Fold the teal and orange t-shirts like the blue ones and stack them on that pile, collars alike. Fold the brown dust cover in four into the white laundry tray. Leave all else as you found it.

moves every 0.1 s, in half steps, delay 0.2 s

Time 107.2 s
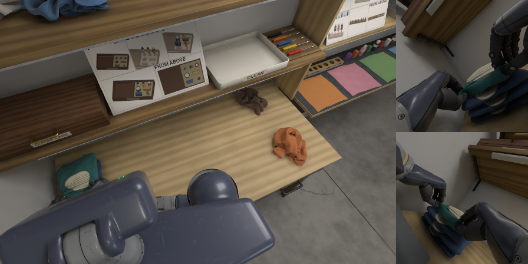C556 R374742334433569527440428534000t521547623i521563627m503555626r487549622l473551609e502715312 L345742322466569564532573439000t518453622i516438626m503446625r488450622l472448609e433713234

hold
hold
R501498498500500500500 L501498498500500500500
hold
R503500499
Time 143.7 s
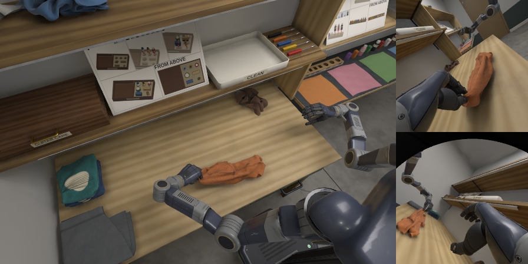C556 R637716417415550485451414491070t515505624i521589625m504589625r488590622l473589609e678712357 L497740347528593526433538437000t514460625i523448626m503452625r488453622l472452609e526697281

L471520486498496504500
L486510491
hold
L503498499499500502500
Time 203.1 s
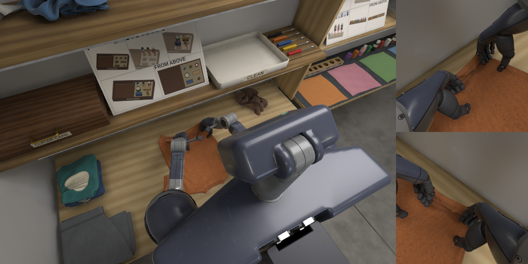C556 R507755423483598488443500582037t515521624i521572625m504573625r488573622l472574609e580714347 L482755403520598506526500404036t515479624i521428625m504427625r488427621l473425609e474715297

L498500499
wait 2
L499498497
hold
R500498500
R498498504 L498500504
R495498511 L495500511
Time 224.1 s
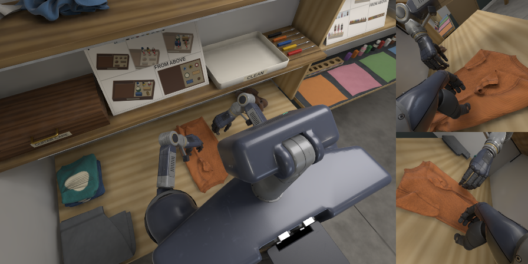C556 R529741418498600506407500464027t515526624i521568625m504568625r487569622l472571610e588707362 L494741383499600502413500450034t515478625i521429626m504428625r488428622l473426609e465712299

R459506565 L579502477
R450506560504502502500 L588502486
R441510552 L590504496
R434514542 L588506501
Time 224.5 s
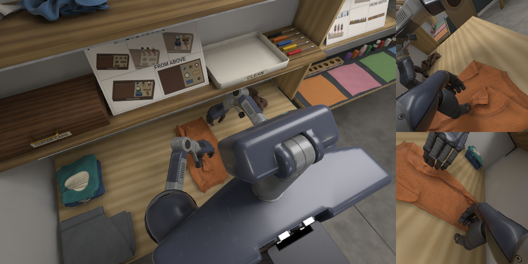C556 R521743434496599511406500467027t515526624i521568625m504568625r487569622l472571610e582699374 L509741376500600500413500451034t515478625i521429626m504428625r488428622l473426609e470715295

R441518528 L574510506
R456524513 L558514507
R472528503 L541520506
R482526496 L527522504
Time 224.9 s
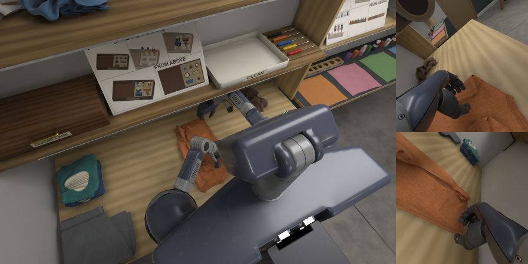C556 R508746444496599511405500467028t515526624i521568625m504568625r487569622l472571610e570689384 L528743376500600500412500452034t515478625i521429626m504428625r488428622l473426609e471714300

R491516496 L513514501
hold
hold
hold
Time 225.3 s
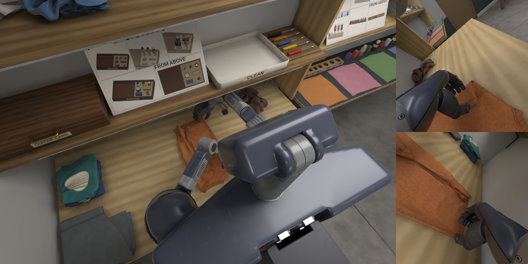C556 R503751445496599512405500467028t515526624i521568625m504568625r487569622l472571610e565686385 L535747378500600500413500452034t515478625i521429626m504428625r488428622l473426609e472713303

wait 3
R500496496
hold
hold
R502498496
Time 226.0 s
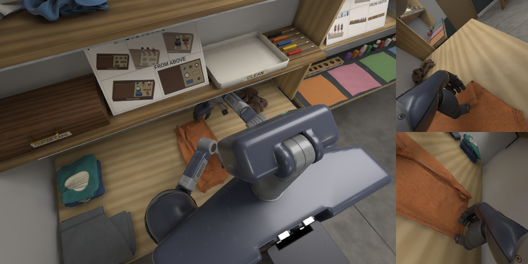C556 R503751445495599512405500467028t515526624i521568625m504568625r487569622l472571610e565686385 L534747378500600500413500452034t515478625i521429626m504428625r488428622l473426609e472713303

hold
R502500496 L499502497
R500502496 L499504497
R500506496 L499510497
R501508498 L499514497
R501510498 L497518496
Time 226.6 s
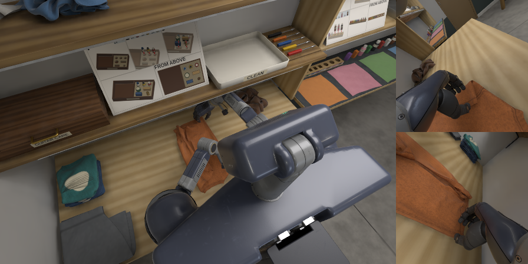C556 R503752445496599512405500467028t515526624i521568625m504568625r487569622l472571610e565686385 L534748378500600500413500452034t515478625i521429626m504428625r488428622l473426609e472713303

R502514496 L497520496
R502514496498500499500 L499520497
R500512496 L499518497
R499508497 L497514496
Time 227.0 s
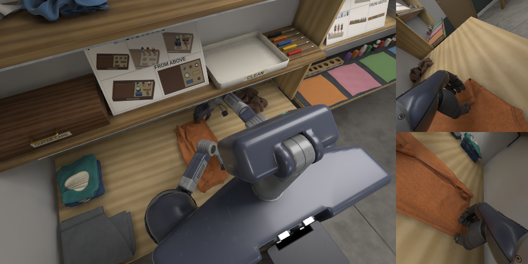C556 R503755445495599512405500467028t515526624i521568625m504568625r487569622l472571610e564685385 L534752378500600500413500452034t515478625i521429626m504428625r488428622l473426609e473714301

R502506496 L496510498
R502502496 L499506497
hold
hold
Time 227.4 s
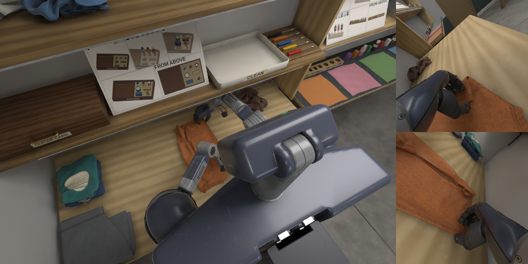C556 R503757445496599511405500467028t515526624i521568625m504568625r487569622l472571610e561683386 L534755378500600500413500452034t515478625i521429626m504428625r488428622l473426609e473714300

hold
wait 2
R500502496i500501500
hold
hold
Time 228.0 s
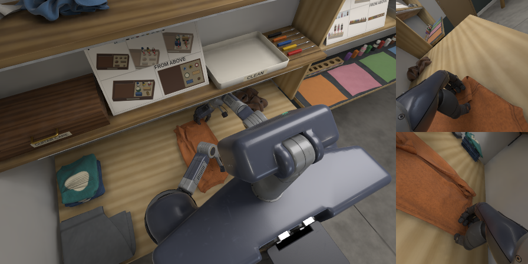C556 R503757445496599511405499467028t515526624i521568625m504568625r487569622l472571610e561683386 L534755377500600500413500452034t515478625i521429626m504428625r488428622l473426609e473714300

hold
R502502496
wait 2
R500502496t500505500i500497501m500495500r500494500l500495500 L502500501t500495500i500506500m500504500r500505500l500505500
R498502495 L504500502
R496502494i500496500m500495500r500494500l500495500 L504498502t500495500i500506500m500505500r500505500l500505500
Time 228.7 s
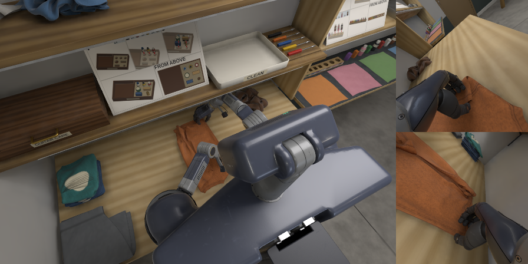C556 R503757445495599511405499467028t515526624i521568625m504568625r487569622l472571610e561682386 L534755377500600500413500452034t515478625i521429626m504428625r488428622l473426609e473714300

R496504494t500504500i500494500m500495500r500494500l500494500 L504498500t500495500i500506500m500504500r500505500l500505500
R498502495i500495500m500495500r500494500l500494500 L506498501t500495500i500506500m500504500r500505500l500505500
R498502495t500504500i500495500m500495500r501494500l500494500 L505498503t500496500i500506500m500505500r500505500l500505500
Rt500504500i500494500m500495500r501494500l500494499 L504500502t500495500i500507500m500505500r500505500l500505500
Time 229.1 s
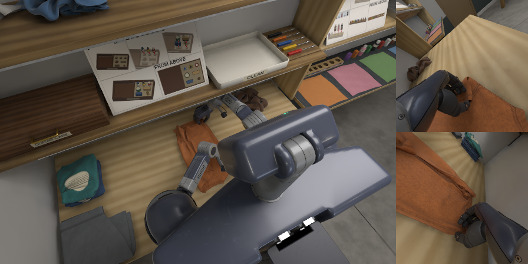C556 R502757445495599511405499467018t515530624i521563625m504563625r487563622l472565610e560682386 L534755378500600500413500452023t515472625i521436626m504433625r488433622l472432609e473714301

R498502495501500498500t500504500i500495500m500495500r500494500l500494499 L504500502t500495500i500507500m500505500r500505500l500505500
Rt500505500i500494500m500495500r500494500l500494500 L506500501t500495500i500507499m500505500r500505500l500505500
R502504496t500505500i500494500m500494500r500494500l500495500 Lt500495500i500507499m500505500r500505500l500505500
Rt500506500i500494500m500494500r500495499l501495500 L503500499t500495500i500506499m500505500r500505500l500505500
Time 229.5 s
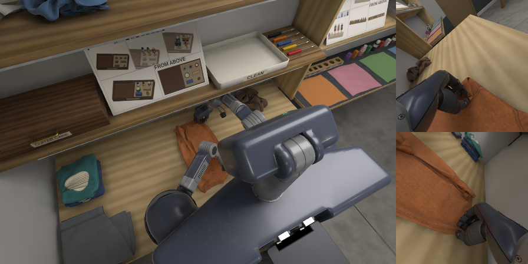C556 R501757444496599511406499467006t515535624i521556626m504556626r488554622l472556609e560682386 L536755379500600500413500452008t515466625i521445626m504440625r488441622l472439609e473713302

Rt500507499i500494498m500494499 Lt500495500m500505500r500505500l500505500
Ri500497499m500498499 Lt500493500m500505500r500505500l500505500
Rt502519494i499490497m500494497 Lt500492499m500505500r500505500l501506500
Rt504532486i498483493m501491495 Lm500505500r500505500
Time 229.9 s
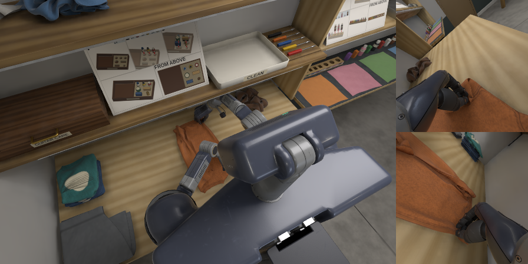C556 R501757444496599511406500467000t514536626i521551626m504551627r487547621l472550609e559682386 L536755379500600500413500452000t515461625i521451625m504446625r488447622l472445609e473713303

Rt506541478i498477489m501488493 Lt501490497i499506498m500502499
Rm501488493 Lt503476490i498514494m500505496
Rt506540478m501488494 Lt505464481i497521490m501508494
Lt506462479i497523489m501509495
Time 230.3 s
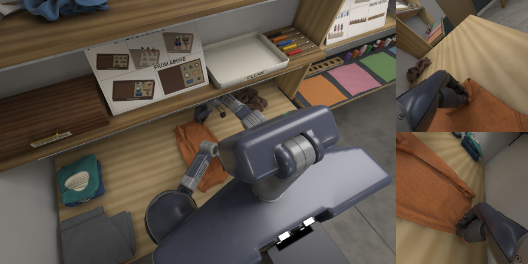C556 R501757444496599511406500467000t514539625i522550626m504551626r487547621l473549609e559682386 L536755379500600500413500452000t515458625i522449626m504451626r488453622l473451609e473713303

hold
Ri498477488
Rm503488494
hold
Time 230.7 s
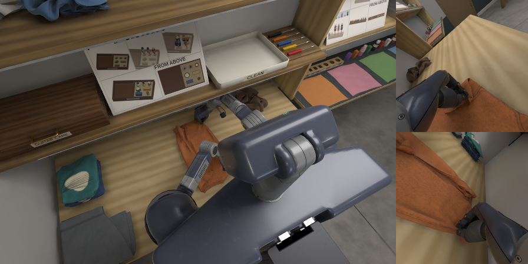C556 R501757444496599511406500467000t513539625i521550626m502550626r487547621l473549609e559682386 L536755379500600500413500452000t513453624i522450625m505450625r488454622l473451609e473713303

hold
R503500495 L498492499
R503496493 L497486501
R501490494 L496480500
R499486493502500501500 L494476499e489496508
R495482491 L491474500
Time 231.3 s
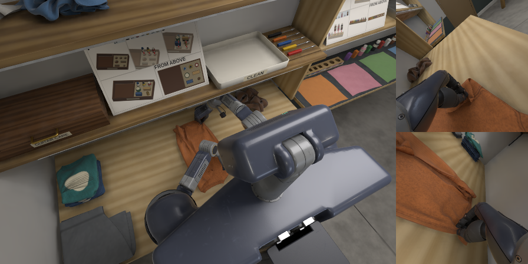C556 R501757444496599511406500467000t513540625i521551626m503550626r487547621l473549609e560683386 L536754379500600500413500452000t513453624i521451625m504450625r488454622l473451609e473713303

R493482490 L487472499
R491482491 L486474498498500499500t502503501i499500500m499500500r500496500l500496500
R491488491 L486478498m499500500
R493490492 L488482497t502498499i499503499m500501500
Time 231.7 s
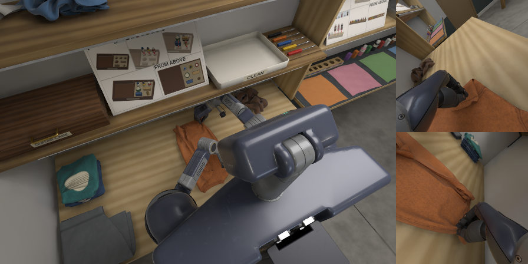C556 R501755443496599512406500467000t513540625i521551626m503550626r487547621l473549609e563686384 L534750379500600500413500452000t513453624i521451625m504450625r488454622l473451609e472713304

R493492492 L490488498t502496498i500503499
Lt501497498r500499500
Lt501498499i500502500
Lt501499500i501500500m500500499
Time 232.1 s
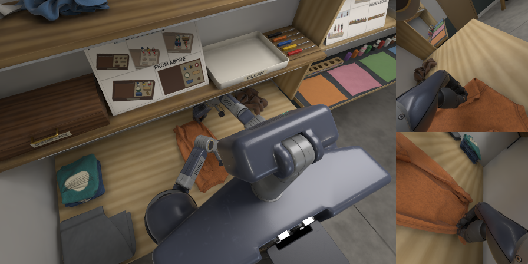C556 R499752442496599512406500467000t513540625i521551626m503550626r487547621l473549609e563687384 L532745379500600499413500451000t513457624i521449626m504450625r488450622l473448609e471712304

Lt501498499
Li500501499
L499498497t501497499i499502499
Lt501496499m500501500
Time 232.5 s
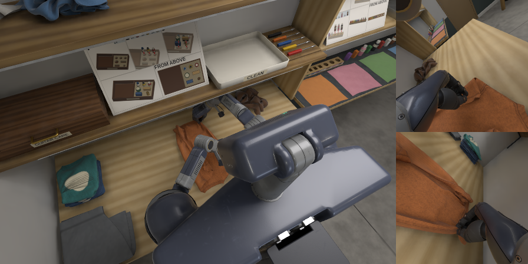C556 R498752442496599512406500467000t513540625i521551626m503550626r487547621l473549609e563687384 L531745379500600499413500451000t514457624i522448626m504450625r488449622l473447609e471712304

Lt501497499m500500501r500499500l500499500
L504502497t500506500i500495501m500493501r499493501l499493501
L506506496t500517501i501485501m500486501r499483501l498484501
L507508494t500522501i501480500m500482501r500480500l500482500
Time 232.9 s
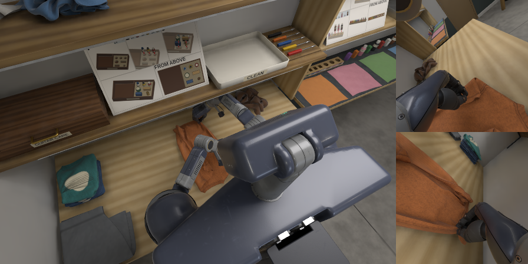C556 R498752442496599512406500467000t513540625i521551626m503550626r487547621l473549609e563687384 L531745379500600499413500451000t514457624i522448626m504449625r488448622l473447609e471712304

L508510493502500501500i500484499m500488499r501487499l501490499
L508514493t501509499i499492499m500491499r501494499l501493499
L507516494l500496499
L504514495t501500500i499500500r500499500
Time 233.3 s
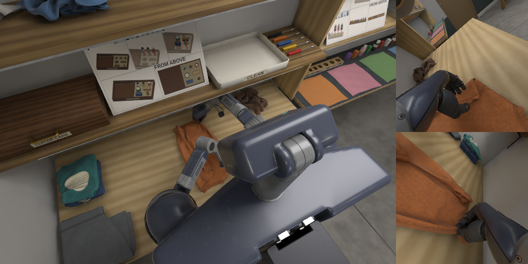C556 R498752442496599512406500467000t513540625i521551626m503550626r487547621l473549609e563687384 L533747379500600500413500451033t514478625i522428626m504432625r488429622l472429610e471713304

L504514497
L501516498
L499516497
L499516497
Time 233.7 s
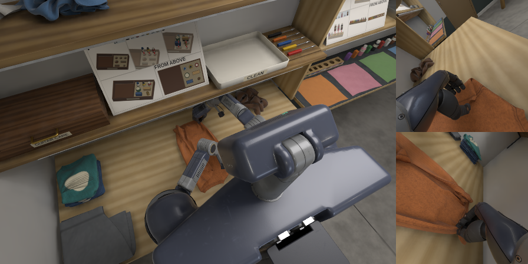C556 R498752442496599512406500467000t513540625i521551626m503550626r487547621l473549609e563687384 L534751378500600500413500452036t515479624i521427626m504428625r488427622l472426609e472713303

L499516497
L501514498
L501512498
L499510497
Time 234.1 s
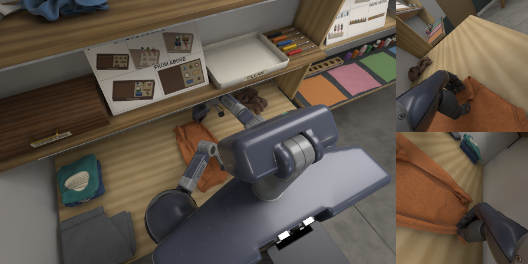C556 R498752442496599512406500467000t513540625i521551626m503550626r487547621l473549609e563687384 L534754378500600500413500451036t515478624i521428626m504428625r488427622l472426609e472713302

L499506497
hold
hold
L503500499t500498500i500503500m500502500r500502500l500503500
